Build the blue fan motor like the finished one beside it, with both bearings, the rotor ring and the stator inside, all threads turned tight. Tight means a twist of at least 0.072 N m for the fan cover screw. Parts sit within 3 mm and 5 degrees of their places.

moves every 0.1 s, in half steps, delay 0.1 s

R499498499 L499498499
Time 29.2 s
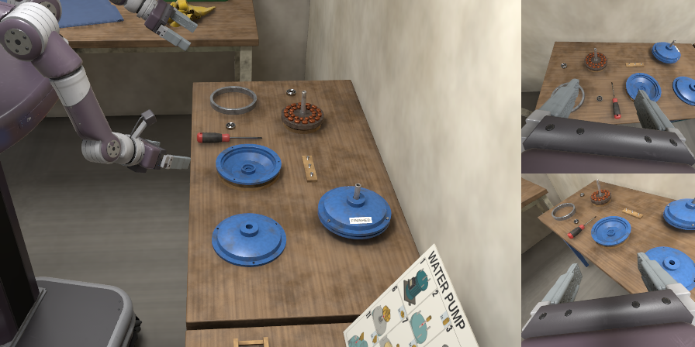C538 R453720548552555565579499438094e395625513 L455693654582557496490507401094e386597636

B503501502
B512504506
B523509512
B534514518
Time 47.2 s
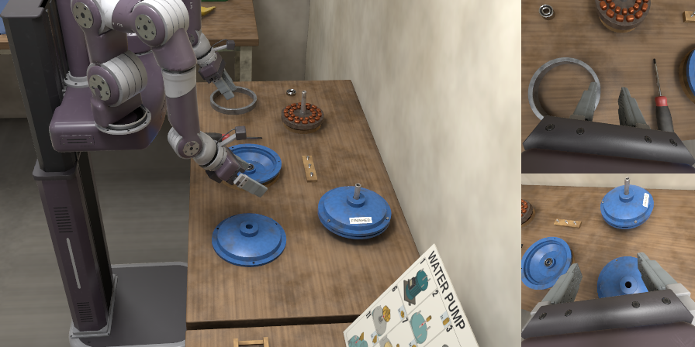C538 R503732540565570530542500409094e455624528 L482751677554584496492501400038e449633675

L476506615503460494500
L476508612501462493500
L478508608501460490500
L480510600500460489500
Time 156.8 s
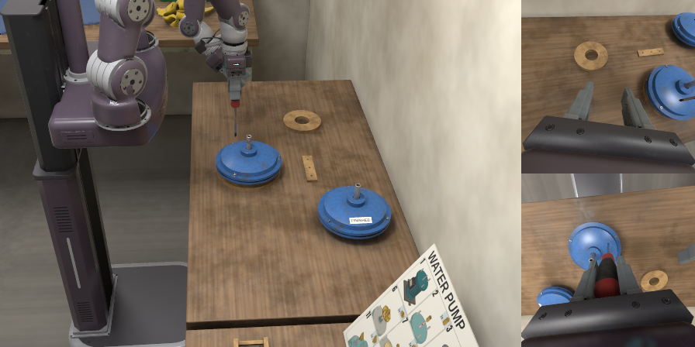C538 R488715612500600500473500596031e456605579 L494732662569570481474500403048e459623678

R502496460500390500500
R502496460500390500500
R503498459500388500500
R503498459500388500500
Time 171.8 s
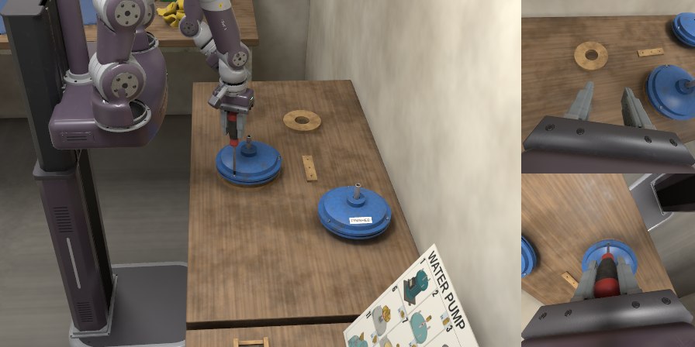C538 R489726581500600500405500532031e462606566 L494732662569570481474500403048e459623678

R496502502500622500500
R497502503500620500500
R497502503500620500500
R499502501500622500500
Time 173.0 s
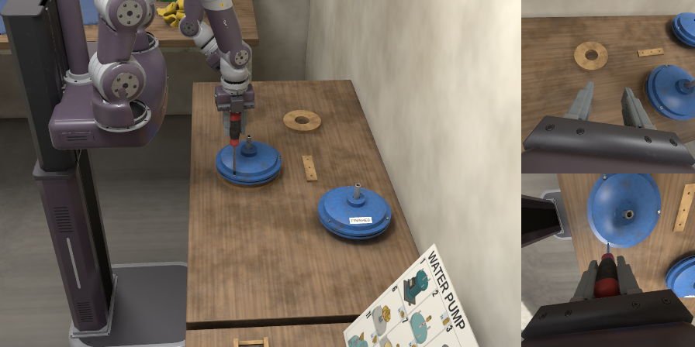C538 R490726582500600500598500520031e463606567 L494732662569570481474500403048e459623678

R501502496499620499500
R501502496500612500500
R500502494500572500500
hold
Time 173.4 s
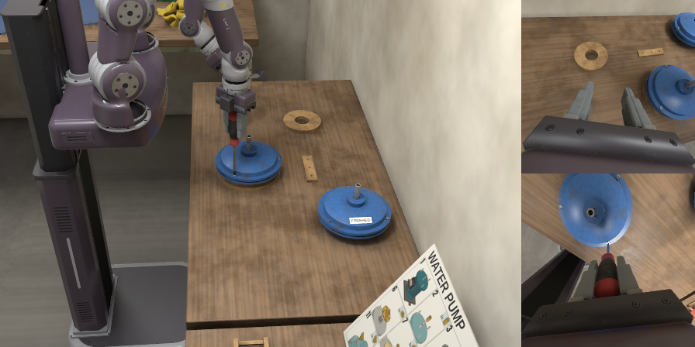C538 R490726582500600500580500439031e463606567 L494732662569570481474500403048e459623678

R497502497499506499500
hold
hold
R499496499500494500500
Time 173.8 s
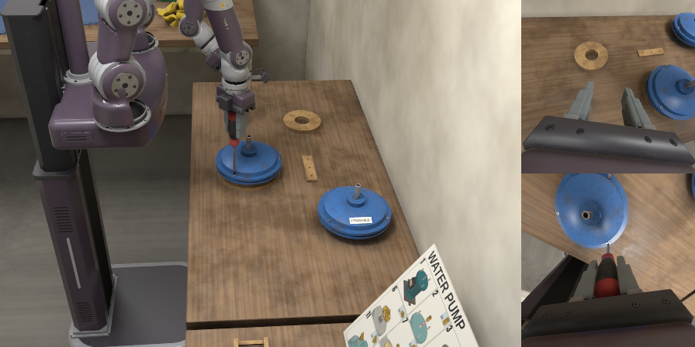C538 R490726582500600500572500430031e463606567 L494732662569570481474500403048e459623678

R499492499500482500500
R499494499500458500500
R497496500500432500500
R494498500500406500500
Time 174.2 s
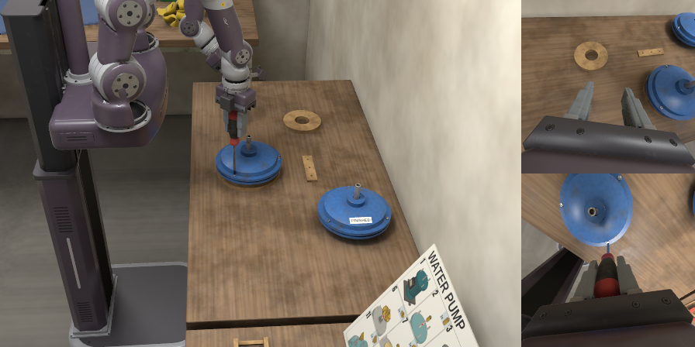C538 R490725582500600500581500442031e463606567 L494732662569570481474500403048e459623678

R494498500503388500500
R493500499503380500500
R494500497501378501500
R494498497500380500500
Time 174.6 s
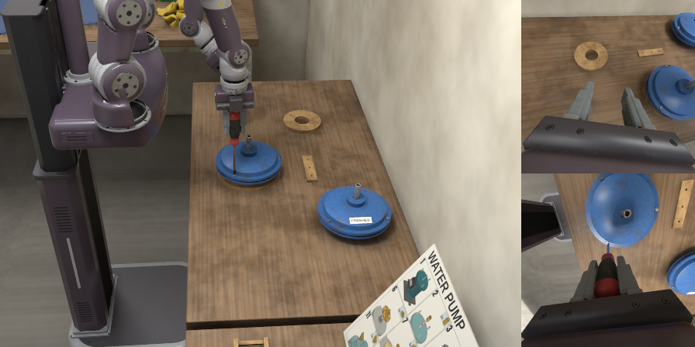C538 R489725582500600500597500526031e462606567 L494732662569570481474500403048e459623678

R494498497500380500500
R493498496500378500500
R494498495501380501500
R497498494501378501500
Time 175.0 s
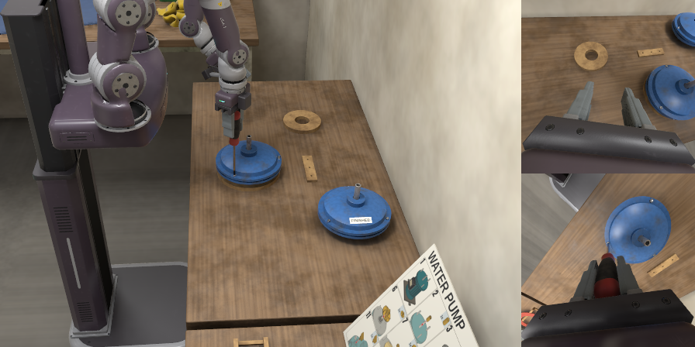C538 R489725582500600500540500592031e462605567 L494732662569570481474500403048e459623678

R498498493500380500500
R498498493500380500500
R500498494500380500500
R500498494500378500500
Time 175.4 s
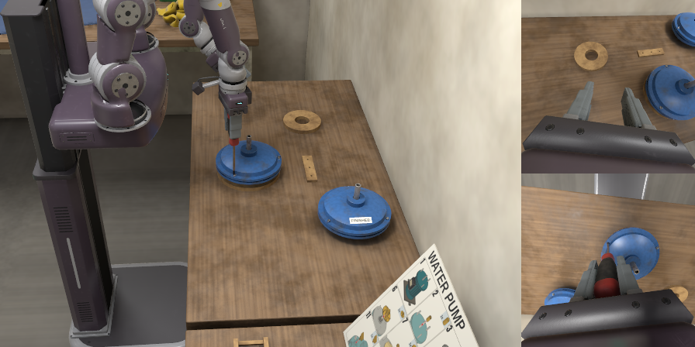C538 R489725581500600500455500589031e462605566 L494732662569570481474500403048e459623678

R500498494500380500500
R501498496501378501500
R503500497501378501500
R501500499501380499500
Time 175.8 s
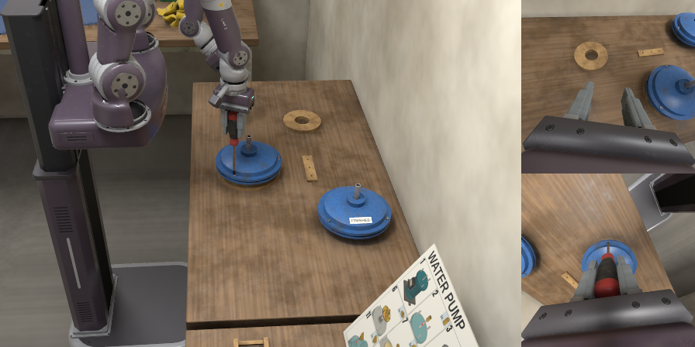C538 R489725580499600500402499521031e462605566 L494732662569570481474500403048e459623678

R501498499501380499500
R501498499500378500500
R501498499500388500500
R500502500500430500500
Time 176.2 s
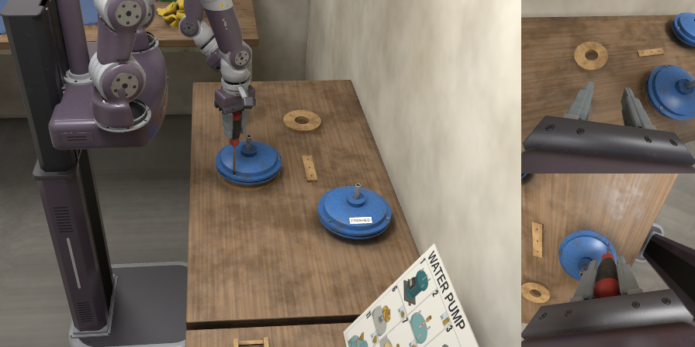C538 R490725581500600500421499438031e463606566 L494732662569570481474500403048e459623678

R499504499500480500500
R496504496500544500500
R494502495500592500500
R493502496500616500500
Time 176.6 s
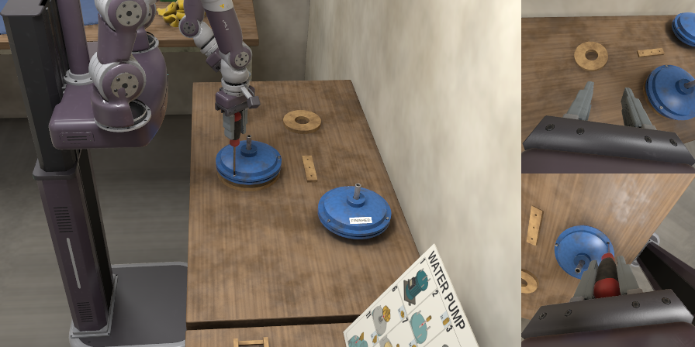C538 R490726581500600500420500440031e463606566 L494732662569570481474500403048e459623678

R494502497499618501500
R493502499499620501500
R494502500499622501500
R494502500500620500500
